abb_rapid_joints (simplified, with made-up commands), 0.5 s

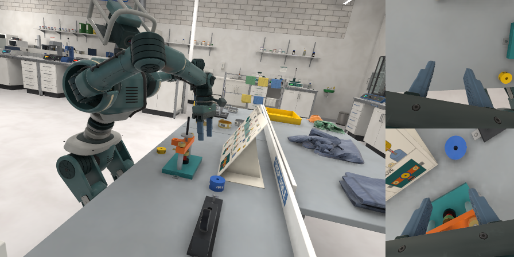R joints 118 22 -112 103 -77 75 93, 452 -67 181, 16 -5 -98, -31 -95 0, 60. L joints 133 84 -110 130 -77 97 31, 336 329 234, 17 -5 -99, -25 -97 0, 48. Torso joints 351. Base. Camera 571 -902 448, -19 94 -28, 97 23 11
T_ROB_R: MoveAbsJ [118.1,22.1,-112.4,103.1,-76.7,74.8,93.4], v10, fine, tool0;
T_ROB_R: g_MoveTo 60.3;
T_ROB_L: MoveAbsJ [133.0,84.3,-109.7,129.5,-76.9,96.6,31.2], v10, fine, tool0;
T_ROB_L: g_MoveTo 47.8;
Set_torso [351.2];
Set_base [0.0,0.0,0.0];

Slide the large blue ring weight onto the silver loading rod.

T_ROB_R: MoveAbsJ [107.6,25.3,-118.7,91.8,-84.2,66.0,74.9], v300, fine, tool0;
T_ROB_R: g_MoveTo 79.5;
